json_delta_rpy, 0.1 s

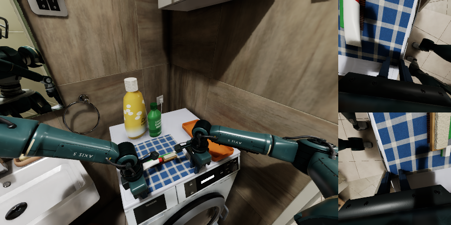R 447 -249 864, 0 4 -100, 99 13 0, 22. L 414 -19 865, 2 -15 -99, -99 -14 0, 24. Base. Camera 116 -27 1372, 82 -26 -51, -30 -95 0

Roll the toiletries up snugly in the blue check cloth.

{"right": {"position": {"x": 1.8, "y": 0.3, "z": -0.3}, "grip": 0.08}, "left": {"position": {"x": 1.9, "y": 0.6, "z": -0.3}, "grip": 0.08}}
